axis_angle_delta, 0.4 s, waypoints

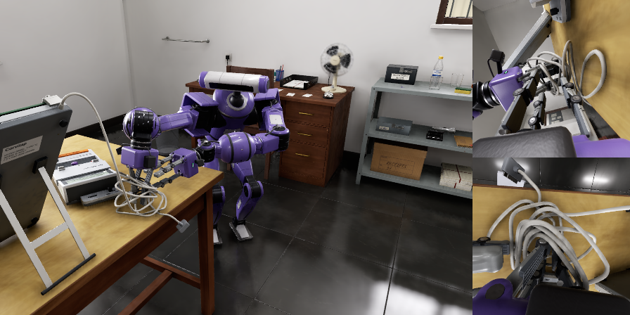R 795 -512 808, 19 -19 -96, 55 -79 26, 6. L 741 -440 843, 58 -81 -8, -1 9 -100, 40. Camera 1815 -474 1376, -88 26 -40, 28 96 1

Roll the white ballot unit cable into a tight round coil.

right position: 0.0 0.0 0.0; rotation: 0.72 0.64 0.25 0.1; gripper: 0.8
left position: 1.0 -1.3 0.0; rotation: -0.68 -0.73 -0.01 1.1
